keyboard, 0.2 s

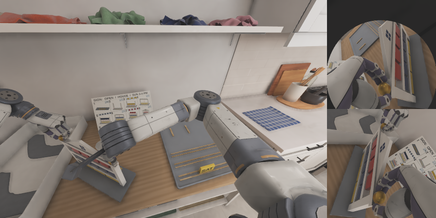R -202 405 232, 0 100 0, -77 0 64, 25, tips 14 26 124, 24 65 125, 7 67 125, -10 42 56, -22 42 51. L -483 403 347, 0 100 1, -100 0 -10, 25, tips 16 -26 124, 24 -66 125, 6 -67 125, -10 -43 56, -22 -42 51. Base. Head -22 35. Camera 645, 0 57 82, 100 0 0

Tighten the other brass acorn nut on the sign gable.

R> q8 z10 thumb 0 -1 0 index 0 3 0 middle 0 2 0 ring 0 -1 3 little -1 0 3 L> q8 z10 thumb 0 2 0 index 0 -2 0 middle 0 -2 0 ring 0 2 4 little -1 0 3
